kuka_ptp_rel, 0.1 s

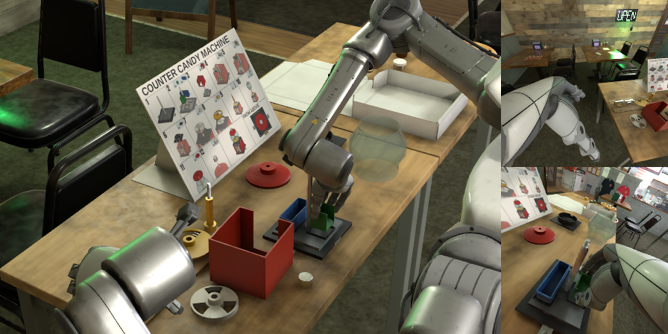R joints 95 49 -110 114 -108 90 0, 515 -240 75, 25 1 -97, 1 -100 -1, 35, tips 15 26 133, 25 77 135, 6 77 135, -12 77 131. L joints -3 78 43 104 -78 86 -148, 443 449 392, 8 -54 -84, -99 -14 0, 104, tips 9 10 133, 25 -112 135, 6 -113 135, -11 -113 131. Torso joints 655. Base. Camera -109 1046 1092, 45 -71 -54, -85 -53 0

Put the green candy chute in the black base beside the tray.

R: PTP_REL {A1 -0.14, A2 -0.09, A3 -0.03, A4 -0.08, A5 -0.11, A6 -0.05, A7 0.07}
R: GRIP(19.9)
